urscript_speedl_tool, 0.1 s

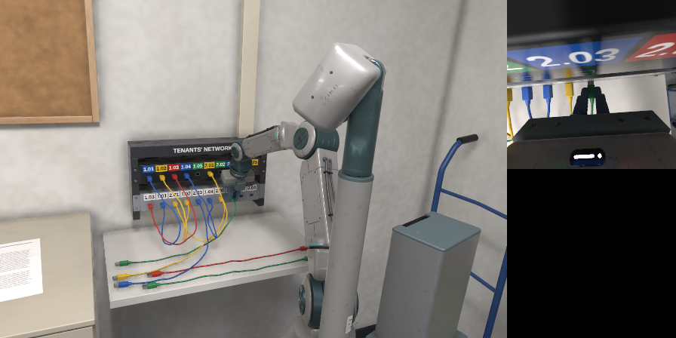R -48 529 1348, -15 91 39, 93 0 37, 13. Base. Camera 660, 2 30 96, 100 -5 0

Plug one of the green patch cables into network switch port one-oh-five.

speedl(in_tool([0.018, 0.007, 0.009, 0.07, 0.07, 0.03]), a=5)
rq_move(255)
set_base([0.000, 0.000, 0.00])
